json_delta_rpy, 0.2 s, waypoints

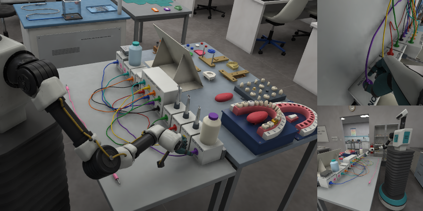R 470 -546 51, 58 -57 -58, 47 82 -34, 9, tips 15 30 124, 16 64 125, 7 43 72, -10 41 64, -22 40 58. Base. Camera -540 -921 1022, 72 40 -57, 53 -84 9

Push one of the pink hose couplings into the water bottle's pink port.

{"arm": {"position": {"x": -5.4, "y": 14.8, "z": 21.0}, "rotation": {"roll": 1.1, "pitch": -0.4, "yaw": -4.5}, "grip": 0.13, "thumb": {"thumb_x": 0.1, "thumb_y": -2.3, "thumb_z": 0.1}, "index": {"index_x": -0.2, "index_y": 1.7, "index_z": -0.1}, "middle": {"middle_x": -1.0, "middle_y": 0.0, "middle_z": 1.5}, "ring": {"ring_x": 0.0, "ring_y": 0.2, "ring_z": 0.6}, "little": {"little_x": 0.2, "little_y": 0.1, "little_z": -0.1}}, "base": {"forward": 0.2, "left": -0.2, "turn_left": 0.0}}
